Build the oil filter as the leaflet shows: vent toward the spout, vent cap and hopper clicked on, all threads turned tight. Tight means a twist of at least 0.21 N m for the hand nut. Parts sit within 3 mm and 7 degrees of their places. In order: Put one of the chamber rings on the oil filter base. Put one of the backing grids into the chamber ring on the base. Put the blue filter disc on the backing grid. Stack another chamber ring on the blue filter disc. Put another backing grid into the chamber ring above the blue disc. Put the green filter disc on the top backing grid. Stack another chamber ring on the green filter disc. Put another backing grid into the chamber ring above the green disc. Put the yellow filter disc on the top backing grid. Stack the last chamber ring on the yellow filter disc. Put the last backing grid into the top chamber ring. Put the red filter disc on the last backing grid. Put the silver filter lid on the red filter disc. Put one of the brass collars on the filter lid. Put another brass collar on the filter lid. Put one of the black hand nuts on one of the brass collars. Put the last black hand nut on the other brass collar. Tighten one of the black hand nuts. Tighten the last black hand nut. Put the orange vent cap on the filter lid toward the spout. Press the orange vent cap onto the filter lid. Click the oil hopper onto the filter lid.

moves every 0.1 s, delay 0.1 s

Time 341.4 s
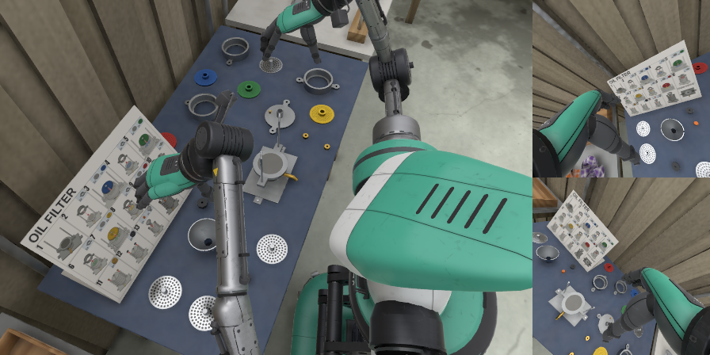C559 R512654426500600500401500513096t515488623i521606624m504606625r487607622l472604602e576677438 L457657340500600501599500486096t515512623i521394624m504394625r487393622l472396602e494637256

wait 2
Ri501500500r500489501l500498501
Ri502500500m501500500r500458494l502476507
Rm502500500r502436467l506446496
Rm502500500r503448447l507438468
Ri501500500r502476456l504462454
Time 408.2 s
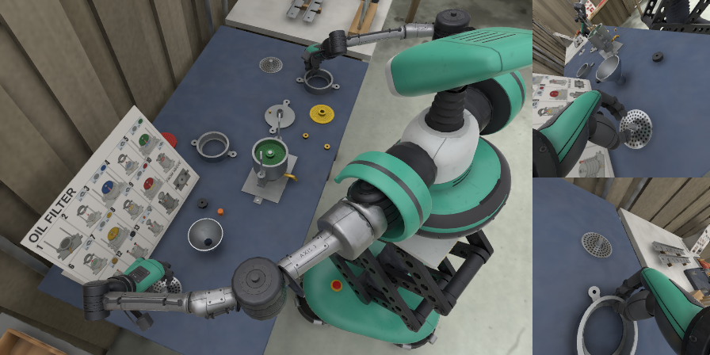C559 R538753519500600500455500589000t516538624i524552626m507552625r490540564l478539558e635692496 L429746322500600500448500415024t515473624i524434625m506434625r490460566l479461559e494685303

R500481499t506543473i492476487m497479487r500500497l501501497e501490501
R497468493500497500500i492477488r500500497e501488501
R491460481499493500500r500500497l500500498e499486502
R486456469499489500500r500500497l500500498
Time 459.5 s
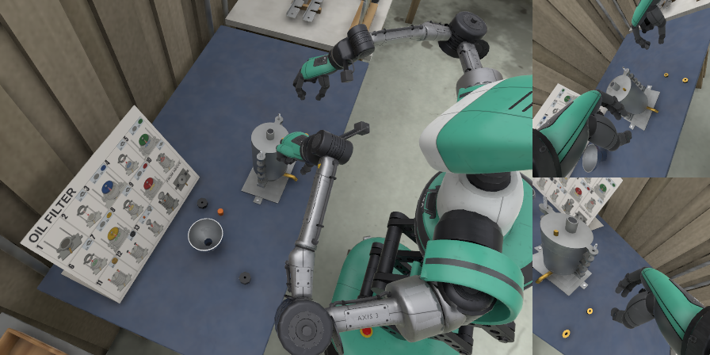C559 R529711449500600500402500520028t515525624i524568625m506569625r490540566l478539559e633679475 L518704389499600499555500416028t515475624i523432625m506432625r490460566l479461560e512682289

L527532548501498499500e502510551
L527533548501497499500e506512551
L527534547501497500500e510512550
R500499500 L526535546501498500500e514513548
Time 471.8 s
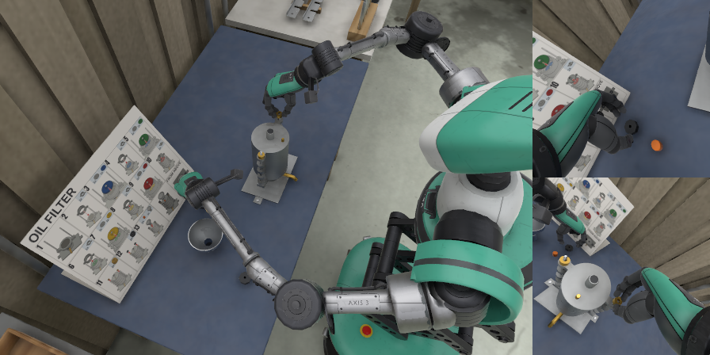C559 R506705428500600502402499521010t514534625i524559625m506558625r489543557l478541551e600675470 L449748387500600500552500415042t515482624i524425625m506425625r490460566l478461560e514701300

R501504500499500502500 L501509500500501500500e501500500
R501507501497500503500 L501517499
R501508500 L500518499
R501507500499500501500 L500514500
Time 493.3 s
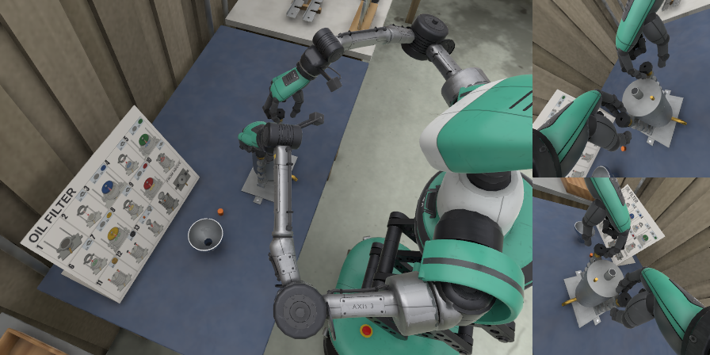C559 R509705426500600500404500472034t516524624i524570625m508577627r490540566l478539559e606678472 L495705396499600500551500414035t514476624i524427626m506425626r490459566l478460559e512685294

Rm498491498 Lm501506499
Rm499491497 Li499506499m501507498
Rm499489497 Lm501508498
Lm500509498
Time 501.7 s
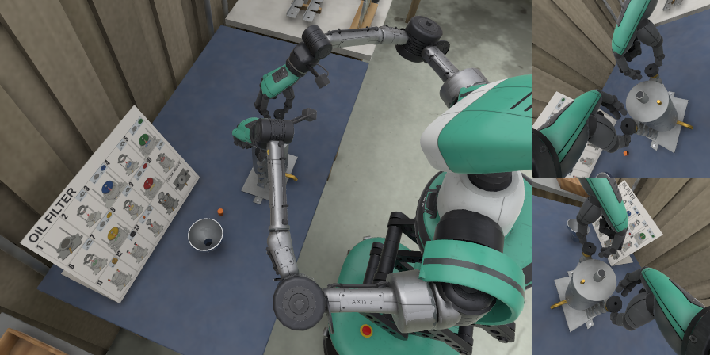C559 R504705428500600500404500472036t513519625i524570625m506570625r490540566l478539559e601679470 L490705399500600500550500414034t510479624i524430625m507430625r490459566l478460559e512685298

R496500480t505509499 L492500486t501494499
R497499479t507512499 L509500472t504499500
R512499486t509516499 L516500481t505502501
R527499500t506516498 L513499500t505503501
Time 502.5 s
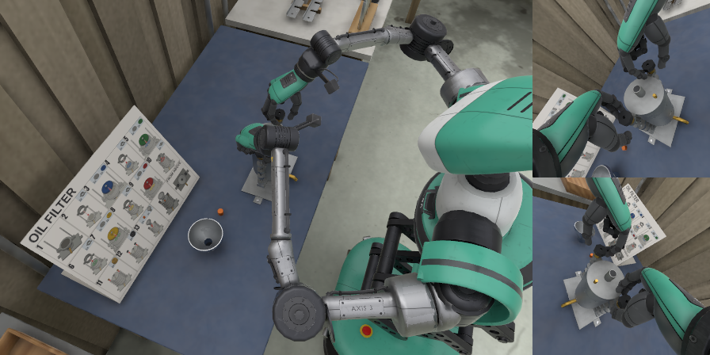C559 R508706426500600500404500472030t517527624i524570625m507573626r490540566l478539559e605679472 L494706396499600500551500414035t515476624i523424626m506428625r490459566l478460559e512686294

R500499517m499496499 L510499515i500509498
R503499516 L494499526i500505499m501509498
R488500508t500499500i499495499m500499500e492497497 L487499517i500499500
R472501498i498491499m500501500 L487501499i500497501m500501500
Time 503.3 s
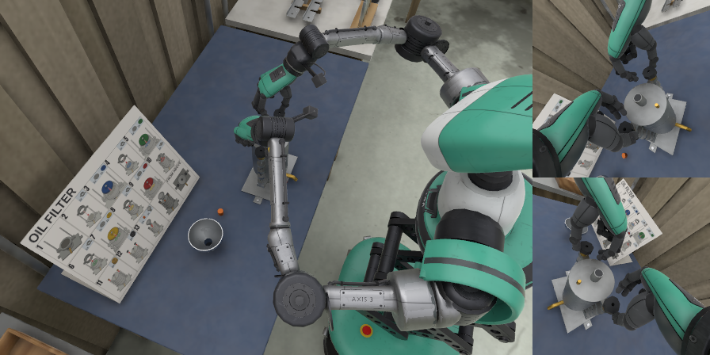C559 R503706429500600500404500472034t510521624i523569625m506571625r490540566l478539559e600678470 L491705401500600500550500413037t528482625i524430625m507430625r490459566l478460559e512685299

R499500478t509504500 L488500481t484490499
R496500478t509507500 L500501468t481486499
R509500488t507510499 L509502480t483486497
R527499504t502508499 L512501501t497499500
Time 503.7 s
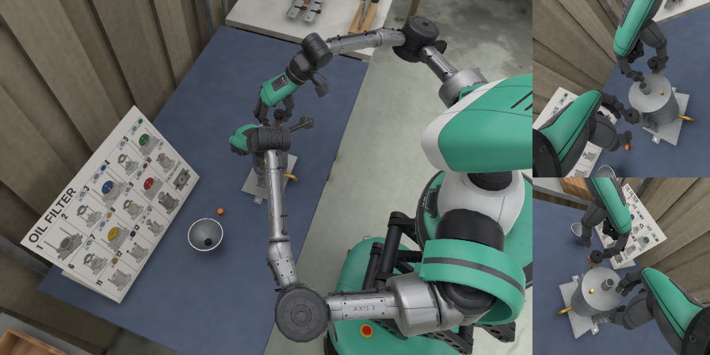C559 R503706421500600500404500472033t517522625i524570625m506571625r490540566l478539559e599678469 L489706392500600500551500414030t514474624i524429626m507429625r490459566l478460559e512686293

R523498514500500501500t498501500 L516499513t502503501e499496508
R504499515t497498500 L519499513t505505501
R493500515 L521499507i501506499
R493501518m499495499 L518500503i501507499m500502500
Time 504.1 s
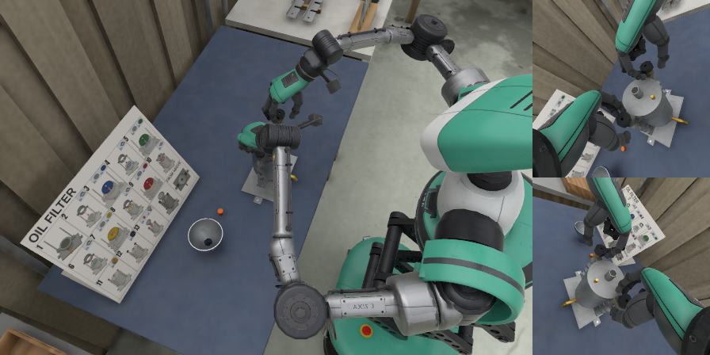C559 R509705426499600500404499472033t516525624i524570625m507575626r490540566l478539559e605679472 L494706396499600500551500414035t514476624i524425626m506427626r490459566l478460559e512686294

R500500517m500494499 L509500515t501501500i500509498
R503498517i499499500m500497500 L495500527i500506499m501509498
R489499508m500499500e491496497 L488499517i500499500m500506498
R472500497i498491499m500501500 L488500498m500501500
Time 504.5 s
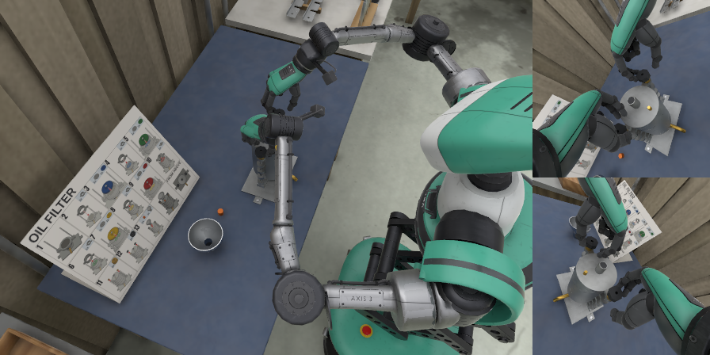C559 R507705432500600500404500472034t516524624i525577626m506569625r490540566l478539559e607679472 L495706403500600500550500413033t515479624i524433624m506430625r490459566l478460559e512685300

R479500488 L485500489t499496500
R497500486i500499500m500501500 L483500488t496495500m500498501
R505500490t502503500i500501500 L488500492t491493499m500499500
Lt489491499
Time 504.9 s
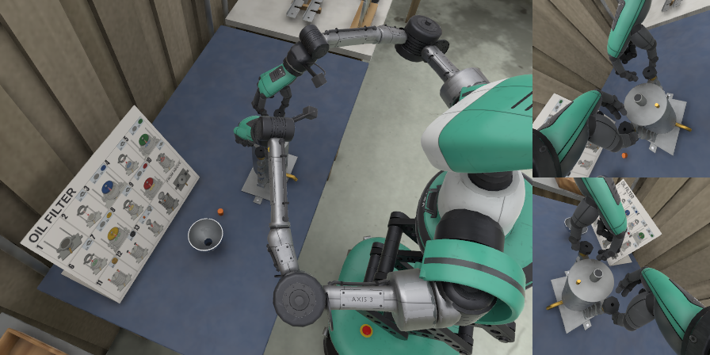C559 R502706429500600501404500472034t510521624i523569625m506570625r490540566l478539559e600678470 L491706401500600500550500413038t526483625i524430625m506430625r490459566l478460559e512685300

R499500495t507504500 Lt485490499
Rt508504500 Lt483489498
Rt509502500i500503500m500503500 Lt484492498i500496500m500496500
Rt510499500i500505500m500505500 L492500497t482493497i500494500m500495500
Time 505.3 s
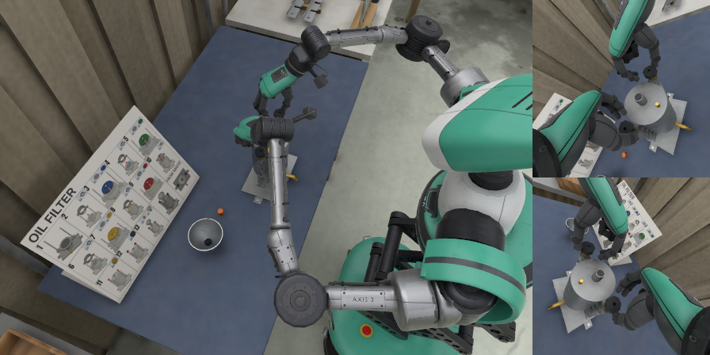C559 R503706429500600500404500472034t510521624i523570625m506570625r490540566l478539559e601678470 L491706400500600500550500413037t526482625i524430625m506430625r490459566l478460559e512685299

R498499495500499500500t511499500 L492499496500499500500t480493497
R499500495500491500500t511499500 L493500494500489500500t479492497
R501500494499482500500t511501500 L494501493500477501500t478490497
R503501493499473500500t510503500 L500502495500467501500t490490497e499492507
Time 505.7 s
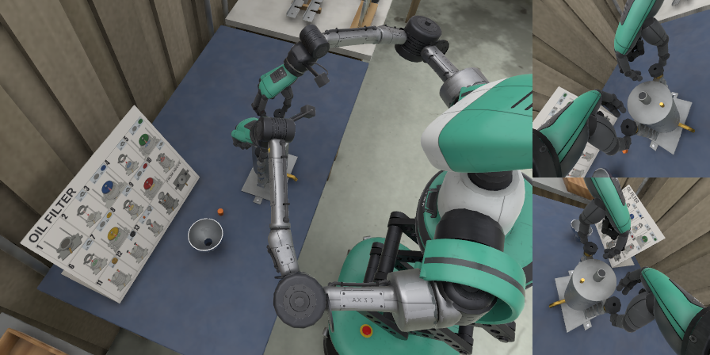C559 R502706429499600501407500463044t513516624i523575625m506575625r490540566l478539559e601678470 L490706399500600500560500420040t507479623i524424625m506425625r490459566l478460559e512685299

R506501493500466500500t510505500 L504500495500461501500t505502501e499490513
R507501494500463500500 L504500495500464501500t511506502e500492516
R505500495499463500500t503506500 L503500496500473501500
R504500497499470500500t499504500 L501500498500485500500t508504502
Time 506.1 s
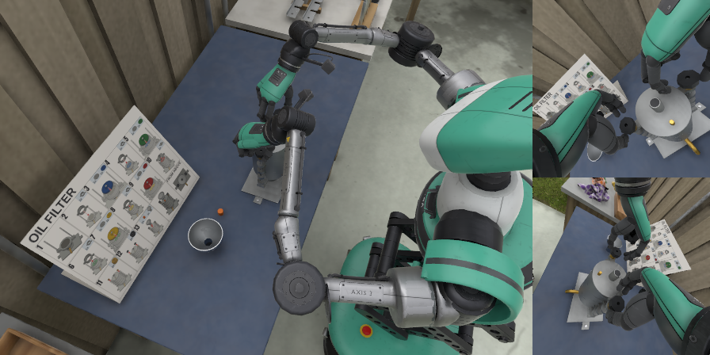C559 R505706427500600501435500424041t523518624i523575625m506575625r490540566l478539559e597681468 L491706397500600500591500459040t510479623i524424625m506425625r490459566l478460559e511682303

R503501498499478500500t497502500 L500500499500494500500t504502501
R502500498500488500500t496502500
Rt494501500 Lt502500500
Rt494501500 Lt500499500
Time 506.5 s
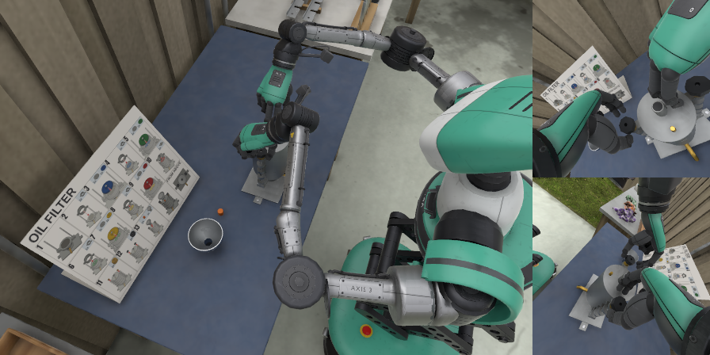C559 R506706426500600500458500409040t521519625i523575625m506575625r490540566l478539559e591683466 L491706397500600500595500468043t515483624i524424625m506425625r490459566l478460559e512682306

R499500500t493501500
Ri500498500m500498500 Lt499498500i500502500m500502500
Rt498501500i500492500m500492500 Lt500492500i500507500m500508500
Ri500488500m500488500 Lt500499500i500511500m500512500
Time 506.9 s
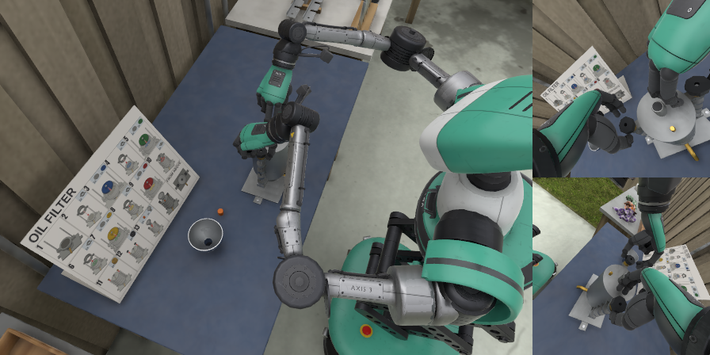C559 R505706426500600500458500409040t515519625i523574625m506574625r490540566l478539559e591683466 L491706397500600500595500467041t515482624i524425625m506426625r490459566l478460559e512682306

Rt500503499i500494500m500495500 Li500511500m500511500
Rt501513498i500500499m500500499r500500499 Lt500494499i499499500m500499499
Rt502529492i499495497m499495496r500500497l501500498 Lt501479495i499502498m500502497r500500498l501500499
Rt504543483i498486494m499486492 Lt503464488i498509496m499509494r500500497l501500497
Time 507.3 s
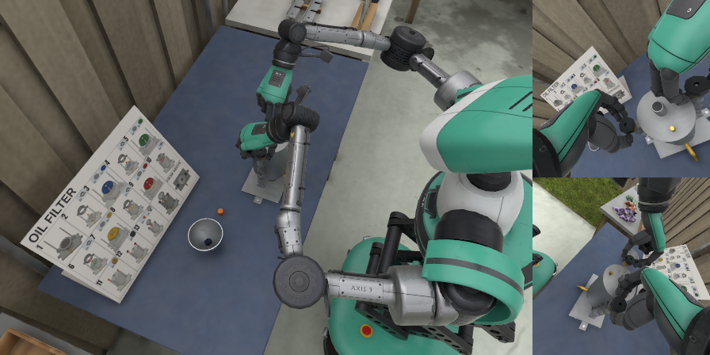C559 R506706426500600500458500409031t515521624i523567625m506567625r490540566l478539559e591683466 L491706397500600500595500467032t515481624i524434625m506435625r490459566l478460559e512682306

Rt505545480i498484494m499485493r500500497l501500497 Lt506454480i498518494m499517492r500500497
Rt506544479i498483494m500483493r500500497 Li498514495r500500497
Rl500500498 Lt507456479i498519493m500511496r500500497l500500498
R498499496499501500500t506544479r500500497l500500498 L496499501500501500500t508456479l500500498
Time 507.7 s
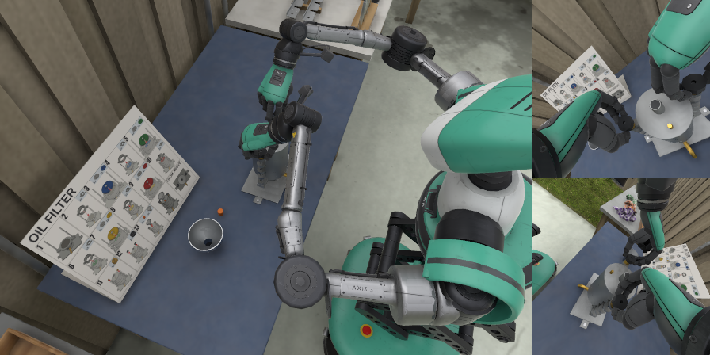C559 R506707427500600501458500409022t515526624i523562623m506564623r490540562l479539556e591683466 L492707397500600500594500467019t512474623i523436624m505444620r490459563l479460556e512682306

R498499496499510500500l500501498e508496504 L497499502500510500500t512459481i497521492m500510497r500500497l500499498
R498499496500521500500t506544479i498487495m499485493r500501497l500501498 L498498502501522500500t515466485i496519493m500506498l501499498
R498499496500532500500t506542481i498488496m498486494r500501497l500501498 L499499502501533499500t515470488i497516495m500503499r500499497l500499498
R498499496500539500500t508540482i498489496l500501498 L499499502500540499500t514475491i499512496m499500500l500499498
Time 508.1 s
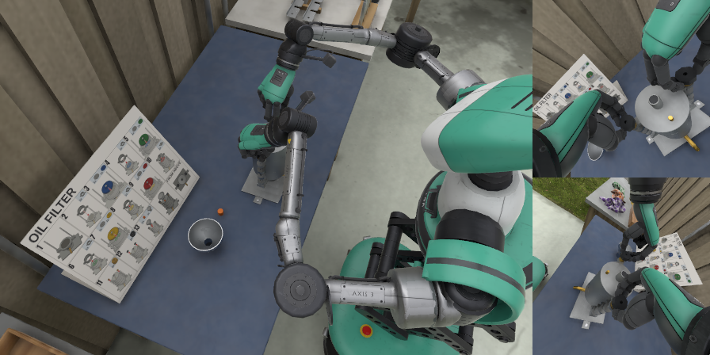C559 R506706427500600501440501420022t511525624i524561623m507563623r490540559l479540553e595681467 L491706396500600500585500448010t509468622i522437624m506448621r490460559l479459554e511682302

R498499497500542500500t511538484i498490497m499487495r500501498l500501498 L500500503500543500500t511481494i500510497m500497501r500499497l500500498
R497499497500543501500t513537485i498491497m500488495 L501500503501543499500t507488497i500508497m500495502l500499498
R498499497500543501500t514536486m500489495r500501499e506488502 L504500503501544499500t503494499i500505499m501494503r500499498
R499499497499543501500t515535487i498492498m500490496r499502499 L506500503501544499500t500495499
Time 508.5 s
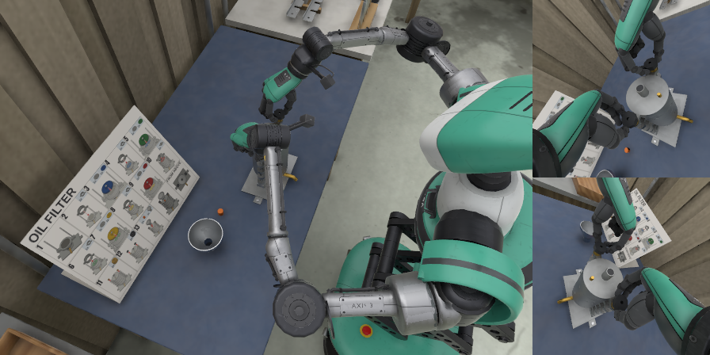C559 R506707427501600501405501469021t508525624i523561623m506563623r490541557l478542551e602679471 L489706396500600499541499409010t516465622i522435625m506445622r490459556l478458551e512686295

R499499497500540500500t515534488i499493498 L507499503501541499500t499492497i501507498m500499500r499498499
R499499496500535500500t516533488m500490496 L508500502501536499500i501510497
R499499496500522501500t516532488 L505499500501523499500t502491497e500499510
Rt517531489i498492497 L506499498500510499500t504487496i500513497m500503499
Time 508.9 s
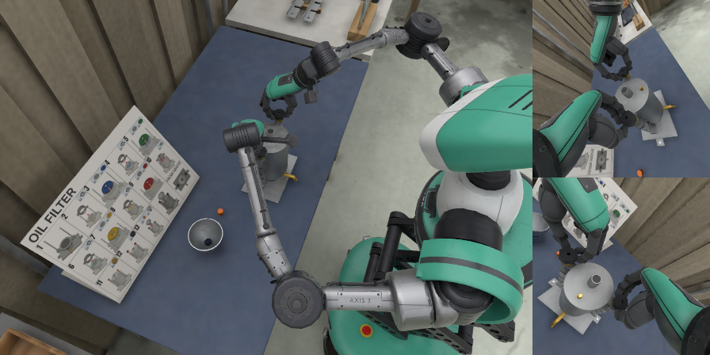C559 R506707427500600500402500522022t508526624i524561624m506564624r490543556l478542551e600676470 L489707398499600500489500401010t513463622i522432625m506443622r490457555l478458551e512688300

Lt505482493i499516496m500506498
Rt518531489
R500499496500503500500t519532488 L507499498500504499500t504487495i500515496m500502499
R500499495500515499500 L507499498499516499500t504492497i500514496m500498501
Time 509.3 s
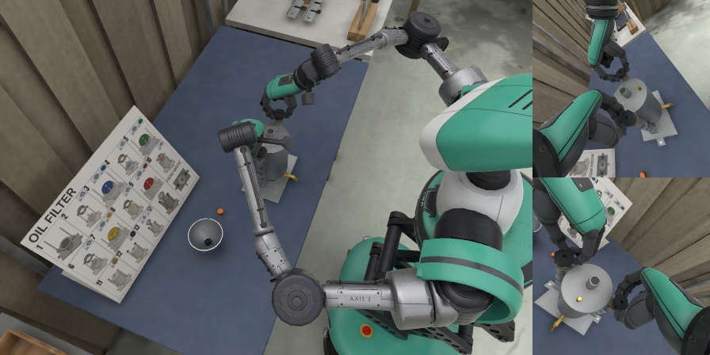C559 R506707427500600500403500525022t508526624i523561624m506564624r490543556l478542551e600675469 L489706398499600500486500401004t513459621i522432626m506448621r490457555l478458551e512688300

R500499495500529499500t520533487i498491497m499489495 L507499498499530499500t504495498i501512496m500497501
R500499494500535500500t519534486i498490496m499488494e475491487 L507499497499536499500t503497499i501511497m500496502
R500499494501534500500t520535485i498489496m499487494e475491486 L507499496500535499500t502499500i502510498m500496502
R500499494501522500500t520536485 L508498494500524499500t502497499m500498501
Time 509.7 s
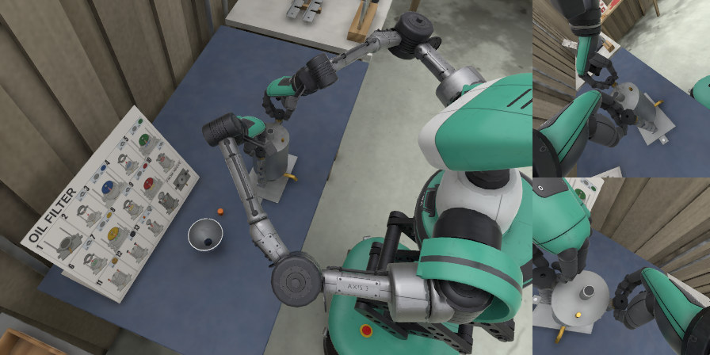C559 R505707427500600499420500560022t509526624i523562624m505564623r490543556l478542551e594673467 L489707399499600500450500413007t515460621i521431626m506444622r490457555l478458551e512687308

Rt520538483i498487495m500486494 Lt502495498i502512497
R500498494500503500500t520539482i498486495m500485494 L507499492499505499500
hold
Lt502493498i502513497m500501499
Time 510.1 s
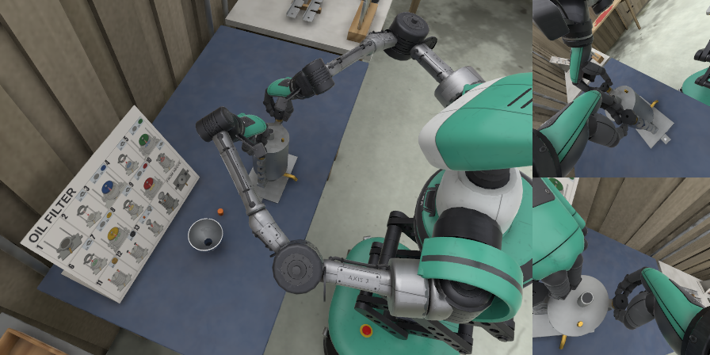C559 R506707428500600500428500570022t510527623i523562624m505564623r490543556l478542551e590672464 L489707399500600501439501421008t515461621i521431626m506443623r490457555l478458551e513685314

Rt516531488i498489496m500488495 Lt502491496i502514496m500503498
R500498494t507512497i499496498m500495498
R500498494501500500500t500499500i500501500m500501500
R500498494501491501500t501499500 Lt502491496
R501498494500479501500t502499500i500502500m500501500 Lt503490496i501515496
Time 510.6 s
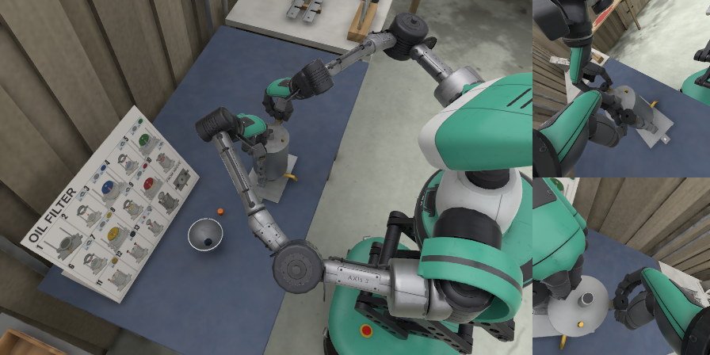C559 R505707427500600500427500568025t507525623i523563624m505566624r490543556l478542551e589672464 L489707399500600501439501421006t515459621i521431626m506446621r490457555l478458551e513685314

R503498496500468501500t502499500i500503500m500501500
R503498497500461501500t502496500i500506501m500504500r500499501l500500501
R503497498500457501500t504492500i500509501m501510500r500498504l501498503e524507511 Lt503492497
R503497498500457501500t505494500m501508501r500499503l501498505
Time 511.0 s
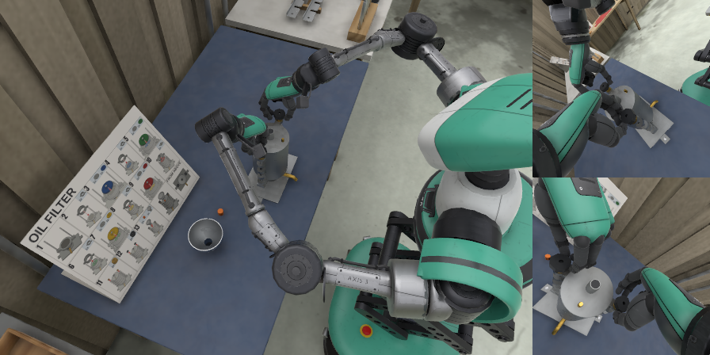C559 R505707426500600500403500525032t510521624i523568624m505569624r490542556l478542552e597675468 L489707399500600501439501421005t514459620i520430626m506446621r490457555l478458551e513685314

R503496498500457501500t504498501i500505501m501504501r500499506l500499503
R503497498499456501500i501503501r500499505l500500502
R503497498499456501500t501502501r500500504l500500502
R503497498500457501500t501501500i500501500r500500502e489506496 Li502515496
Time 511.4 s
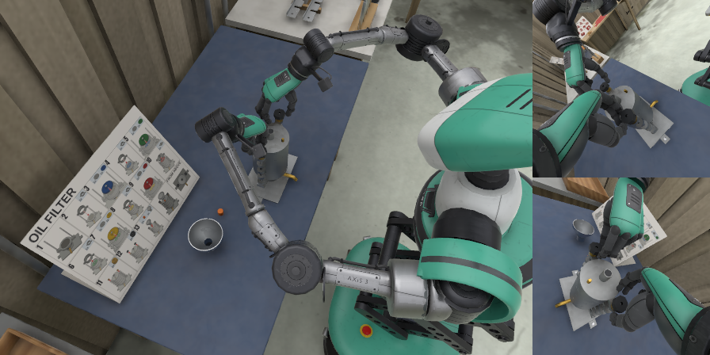C559 R505707427501600500408501462043t514517624i524575625m506575625r490540563l478540556e602678471 L489707399500600501439501421006t514459620i520430626m506446621r490457555l478458551e513685314

R503497497500457501500r500500502 Lt503492497
R503497497499458501500l500500502
R503498497499464501500r500500502 Lt503493497
R503498497500473501500
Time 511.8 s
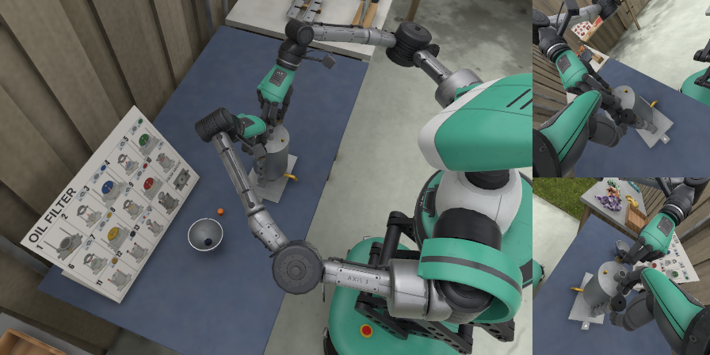C559 R505707427500600499447499415042t515518624i523575625m506575625r490540565l478540558e596681468 L489707399500600501439501421006t514459621i520430626m506446621r490457555l478458551e513685314

R503498497501485500500l501500501
hold
hold
hold
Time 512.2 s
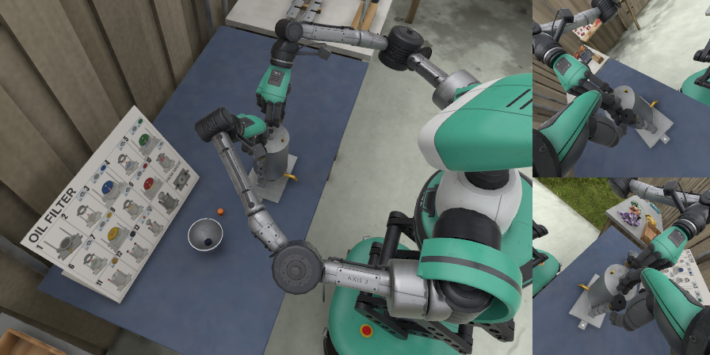C559 R505707427500600500464500407042t515518624i523575625m506575625r490541566l479540559e590682465 L489707399500600501439501421006t514459620i520430626m506446621r490457555l478458551e513685314

Rl500499500 Lt503492497
hold
R503496495
R504495494
R504495494
hold
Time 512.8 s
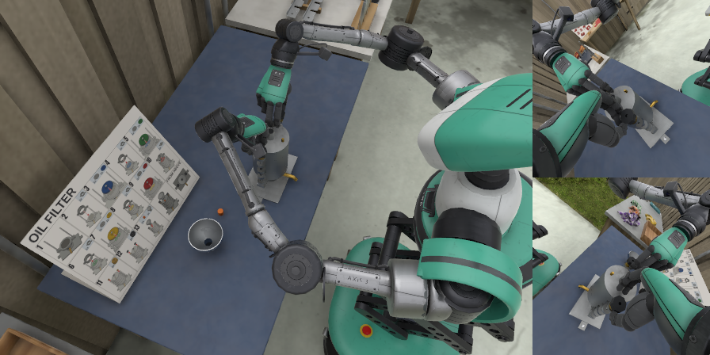C559 R506706426500600500464500407042t515518624i523575625m506575625r490541566l478539559e590682465 L489707399500600501439501421006t514459620i520430626m506446621r490457555l478458551e513685314

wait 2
Rt500506500i500495500m500495500
Rt500511500i500489500m500489500
Rt501500500i500488500m500489500
Rt501504499i500500499m500500499
